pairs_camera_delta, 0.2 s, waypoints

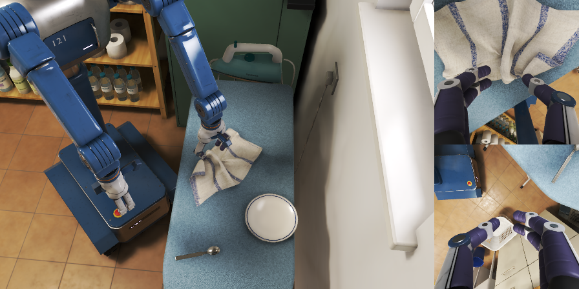R -257 151 1109, 0 57 82, 63 64 -44, 20, tips 0 -19 145, 12 18 146, -12 18 147. L -17 19 1356, 1 56 83, -77 53 -35, 50, tips 0 34 145, 12 -33 147, -12 -33 147. Camera 2063, 0 -57 -82

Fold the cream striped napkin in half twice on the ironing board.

R: position x=+0 y=+0 z=+0 grip=+1 thumb thumb_x=+0 thumb_y=-1 thumb_z=+0 index index_x=+0 index_y=-1 index_z=+0 middle middle_x=+0 middle_y=+0 middle_z=+0 | L: position x=+8 y=+2 z=-15 rotation rx=+0.1 ry=+0.0 rz=+0.0 grip=+1 thumb thumb_x=+0 thumb_y=+0 thumb_z=+0 index index_x=+0 index_y=+0 index_z=+0 middle middle_x=+0 middle_y=+0 middle_z=+0
